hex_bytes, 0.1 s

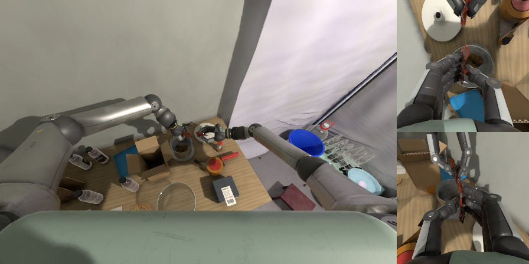R 19 665 451, -94 30 16, 12 -15 98, 0, tips 0 -10 144, 23 7 147, 0 5 146, -23 8 147. L -90 655 445, 25 94 22, 1 23 -97, 0, tips 0 9 145, 23 -6 147, 0 -6 146, -23 -7 146. Base. Head 0 54. Camera 850, 0 82 58, 100 0 0

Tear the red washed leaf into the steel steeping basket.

7D384D7DF800800800FFF8008008008008008008008008008008008008187A07C98CC7BB80AFFF800800800800800800800800800800800800800800800800800
